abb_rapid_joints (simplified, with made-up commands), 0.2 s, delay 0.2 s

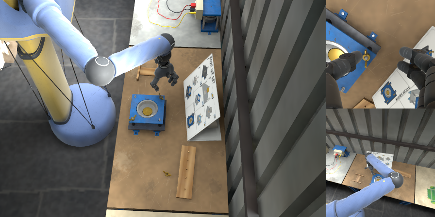R joints 91 55 -112 107 -70 -6 111, 689 -385 159, 0 -1 -100, 87 49 0, 70, tips 0 -47 176, 15 45 177, -15 46 177. Torso joints 925. Base. Camera 677 -1592 1811, 0 54 -84, 100 -1 -1
MoveAbsJ [90.9,55.3,-111.8,106.9,-69.8,-6.2,111.3], v10, fine, tool0;
g_MoveTo 70.1;
Set_thumb [0.0,-47.1,176.0];
Set_index [15.2,45.3,177.4];
Set_middle [-15.2,45.7,177.1];
Set_torso [925.5];
Set_base [0.0,0.0,0.0];

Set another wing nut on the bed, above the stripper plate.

MoveAbsJ [93.0,59.0,-111.4,106.4,-71.4,-4.5,104.6], v200, fine, tool0;
g_MoveTo 36.2;
Set_thumb [0.0,-32.1,158.8];
Set_index [15.2,25.9,160.3];
Set_middle [-15.2,25.8,160.0];
Set_base [0.1,0.1,0.0];
